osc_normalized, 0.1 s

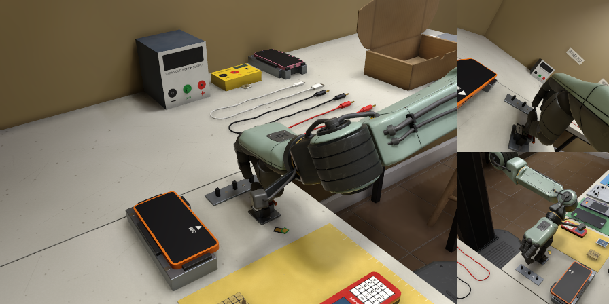R 606 -185 31, -2 -40 -91, -4 -91 40, 2, tips 22 41 129, 24 73 131, 8 52 89, -13 48 80. Camera 893 336 461, -36 -77 -52, -89 46 -6

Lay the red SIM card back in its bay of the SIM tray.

[0.000, 0.000, 0.000, 0.000, 0.000, 0.000, 0.92, 0.000, 0.000, 0.000, 0.000, 0.000, 0.000, 0.000, 0.000, 0.000, 0.000, 0.000, 0.000]
